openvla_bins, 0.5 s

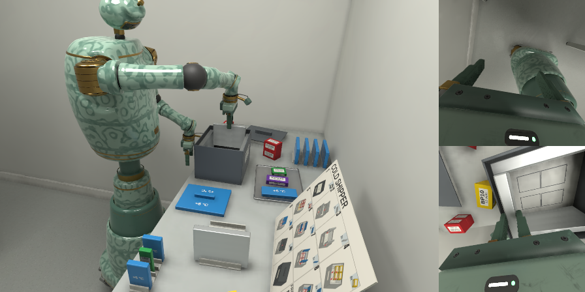R 49 -99 1242, 0 86 52, -25 50 -83, 19. L -174 73 1531, -3 90 44, -8 43 -90, 110. Base. Camera 1498, 2 -90 -44

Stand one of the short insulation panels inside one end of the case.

127 157 141 134 129 127 40 128 128 128 128 128 128 255 128 128 128
